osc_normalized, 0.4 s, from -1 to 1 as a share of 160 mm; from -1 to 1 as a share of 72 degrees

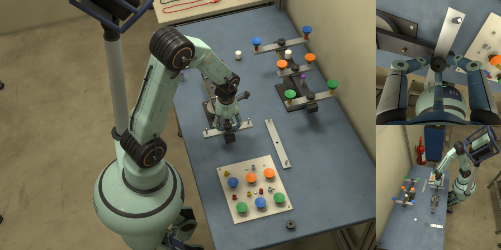R 304 148 121, 0 0 -100, -20 -98 0, 35, tips 0 -26 146, 22 14 146, -21 13 146. Base. Camera 23 -990 1597, 7 62 -78, 97 -23 -9

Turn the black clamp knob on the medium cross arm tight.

[0.000, 0.000, 0.000, -0.001, -0.001, 0.654, 0.46, 0.000, -0.008, 0.000, 0.011, 0.000, 0.000, -0.019, 0.009, 0.001, 0.000, 0.000, 0.000]
